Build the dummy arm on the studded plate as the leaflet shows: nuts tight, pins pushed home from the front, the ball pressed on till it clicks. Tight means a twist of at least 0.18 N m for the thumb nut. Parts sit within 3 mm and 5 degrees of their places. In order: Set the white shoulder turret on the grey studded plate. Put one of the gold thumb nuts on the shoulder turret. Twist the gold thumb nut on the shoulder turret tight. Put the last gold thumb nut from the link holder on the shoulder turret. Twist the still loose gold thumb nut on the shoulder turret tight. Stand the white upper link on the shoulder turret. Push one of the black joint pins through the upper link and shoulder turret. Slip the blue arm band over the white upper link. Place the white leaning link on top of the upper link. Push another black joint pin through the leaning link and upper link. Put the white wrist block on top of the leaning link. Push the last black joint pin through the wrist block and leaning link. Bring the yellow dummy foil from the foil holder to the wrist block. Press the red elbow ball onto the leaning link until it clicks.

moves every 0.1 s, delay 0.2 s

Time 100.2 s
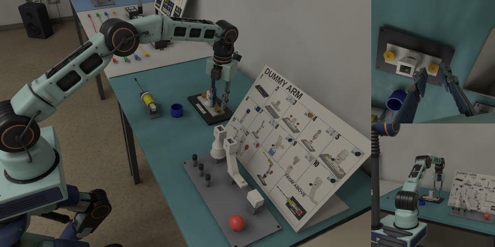C540 R533663479500600500583500445032e455582439

R509454487501480495500
R507458483501474493500
R505462478501470492500
R502468474499468491500
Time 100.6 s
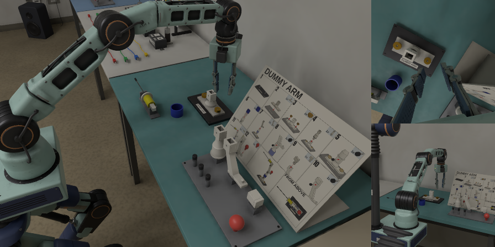C540 R536643474506600503594495466040e453575435

R500473472498466490500
R499477472498465489500
R497482472497466489500
R496484470495466489500
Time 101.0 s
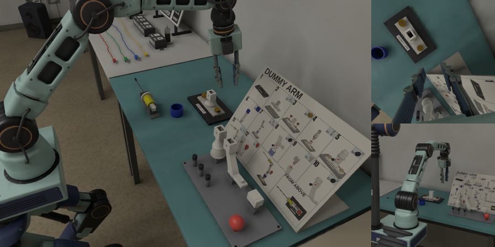C540 R537630463518598508597481514040e445559425

R495486470494467488500
R495489470494468488500
R493491469492467488500
R492493468491468487500
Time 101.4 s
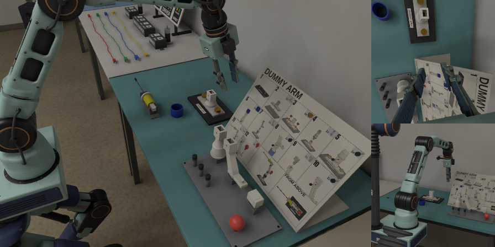C540 R535624451530594513573468560040e434547413

R491497468490468486500
R491499468490469486500
R490503468488470486500
R488507467487470486500
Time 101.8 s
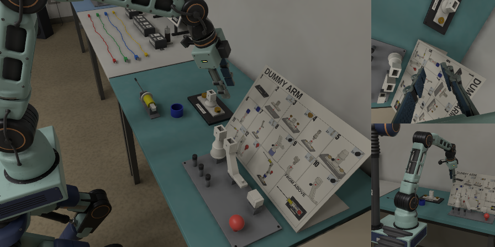C540 R532621437542589518530467590040e421539402

R485513468487472486500
R484520467487474486500
R483526471489478488500
R484529476491483491500
